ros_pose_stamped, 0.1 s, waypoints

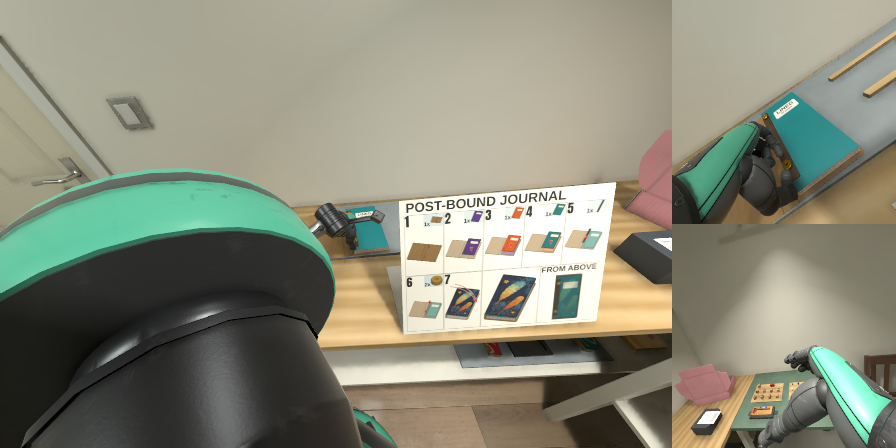R 379 -427 569, 67 43 -60, 67 -71 24, 96, tips 15 -12 123, 21 106 124, 4 106 125, -13 107 122, -28 104 102. L 363 484 31, 16 -4 -99, -57 -82 -6, 10, tips 18 -29 106, 18 -65 108, 6 -44 74, -9 -40 66, -21 -39 59. Base. Head 58 38. Camera 87 73 533, 36 67 -65, 84 -53 -8
right_pose: {position: {x: 0.3787, y: -0.4269, z: 0.5686}, orientation: {x: -0.810, y: -0.379, z: -0.444, w: 0.060}}
right_gripper: {position: 0.0960}
right_thumb: {thumb_x: 0.0149, thumb_y: -0.0120, thumb_z: 0.1231}
right_index: {index_x: 0.0211, index_y: 0.1056, index_z: 0.1242}
right_middle: {middle_x: 0.0039, middle_y: 0.1063, middle_z: 0.1253}
right_ring: {ring_x: -0.0125, ring_y: 0.1067, ring_z: 0.1216}
right_little: {little_x: -0.0281, little_y: 0.1044, little_z: 0.1022}
left_pose: {position: {x: 0.3629, y: 0.4842, z: 0.0312}, orientation: {x: -0.949, y: 0.303, z: -0.083, w: 0.008}}
left_gripper: {position: 0.0098}
left_thumb: {thumb_x: 0.0177, thumb_y: -0.0294, thumb_z: 0.1063}
left_index: {index_x: 0.0175, index_y: -0.0649, index_z: 0.1080}
left_middle: {middle_x: 0.0063, middle_y: -0.0436, middle_z: 0.0740}
left_ring: {ring_x: -0.0095, ring_y: -0.0403, ring_z: 0.0658}
left_little: {little_x: -0.0212, little_y: -0.0394, little_z: 0.0591}
base: {forward: 0.0000, left: 0.0000, turn_left: 0.000}
head: {pan: 1.011, tilt: 0.663}

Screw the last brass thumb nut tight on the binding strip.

right_pose: {position: {x: 0.3792, y: -0.4266, z: 0.5690}, orientation: {x: -0.810, y: -0.378, z: -0.444, w: 0.058}}
left_pose: {position: {x: 0.3619, y: 0.4825, z: 0.0292}, orientation: {x: -0.995, y: 0.057, z: -0.075, w: 0.027}}
left_gripper: {position: 0.0103}
left_thumb: {thumb_x: 0.0176, thumb_y: -0.0288, thumb_z: 0.1059}
left_index: {index_x: 0.0180, index_y: -0.0654, index_z: 0.1081}
left_middle: {middle_x: 0.0063, middle_y: -0.0432, middle_z: 0.0726}
left_ring: {ring_x: -0.0096, ring_y: -0.0402, ring_z: 0.0653}
left_little: {little_x: -0.0209, little_y: -0.0398, little_z: 0.0578}
base: {forward: -0.0006, left: 0.0002, turn_left: 0.000}
head: {pan: 1.009, tilt: 0.662}
